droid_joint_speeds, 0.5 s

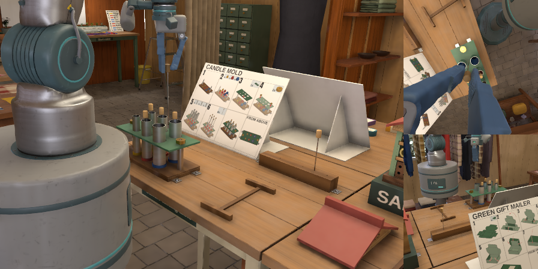R joints -46 12 120 -1 48 -28, 330 311 325, 1 0 -100, -96 27 -1, 14. Torso joints 283. Base. Camera 60 -791 522, 31 89 -33, 95 -32 3

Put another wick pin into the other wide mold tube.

[-0.10, 0.01, 0.05, 0.00, -0.07, 0.10, 0.87, 0.000, 0.000, 0.000, 0.000]
